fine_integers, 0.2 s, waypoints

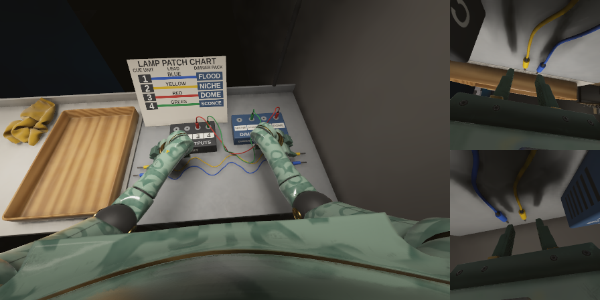R 453 -323 48, 5 -74 -67, 100 6 0, 40. L 435 277 51, 5 73 -68, -100 8 1, 40. Base. Head -4 59. Camera 100 -5 676, 51 -4 -86, -7 -100 0
45263,-32347,4801,16614,17697,-7441,4011,43452,27666,5078,-16588,17963,7295,4045,0,0,0,-748,10320

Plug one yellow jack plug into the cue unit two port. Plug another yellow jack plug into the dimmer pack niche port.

45238,-33194,4111,16744,17607,-7503,2811,43624,28459,4390,-16983,17685,7469,2845,4,2,0,-745,10317
